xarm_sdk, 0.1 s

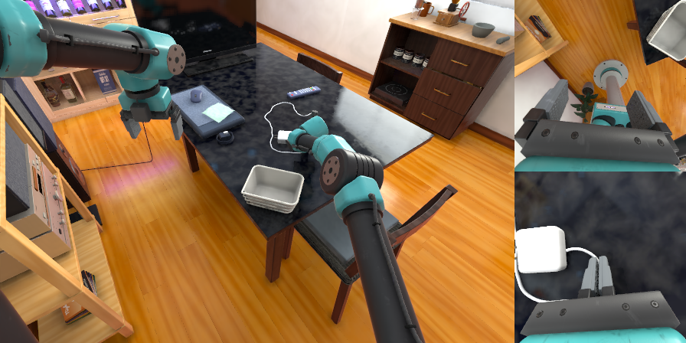R 956 -163 21, 59 1 -81, 2 -100 0, 2. L 550 270 372, 0 0 -100, 0 -100 0, 94. Camera 51 4 753, 70 4 -71, 5 -100 0
right.set_servo_cartesian([956.3, -162.9, 20.9, -180.0, -36.2, 1.0])
right.set_gripper_position(22)
left.set_servo_cartesian([550.0, 270.1, 372.2, 179.9, 0.0, -0.1])
left.set_gripper_position(850)

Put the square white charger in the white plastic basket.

right.set_servo_cartesian([932.4, -166.3, 25.6, -180.2, -30.2, 1.1])
right.set_gripper_position(24)
left.set_servo_cartesian([564.5, 264.8, 355.2, 179.9, 1.0, -0.1])
left.set_gripper_position(488)
